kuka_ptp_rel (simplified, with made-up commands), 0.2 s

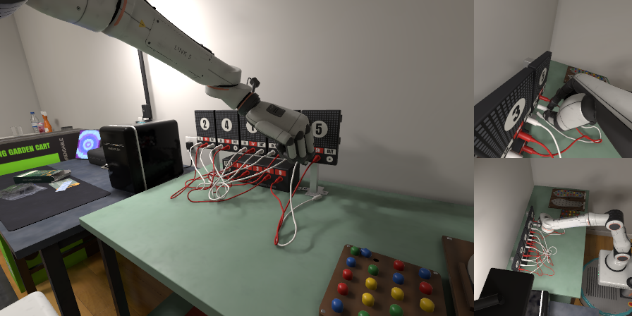R joints 0 16 96 -70 67 105, 712 -158 907, 39 -6 -92, 0 -100 7, 0, tips 31 60 175, 29 82 179, 8 62 105, -14 57 94, -30 55 84. Torso joints 328. Base. Camera 131 -386 1097, 77 58 -28, 59 -81 -6

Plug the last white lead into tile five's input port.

PTP_REL {A1 -0.09, A2 0.13, A3 -0.34, A4 0.03, A5 0.24, A6 -0.22}
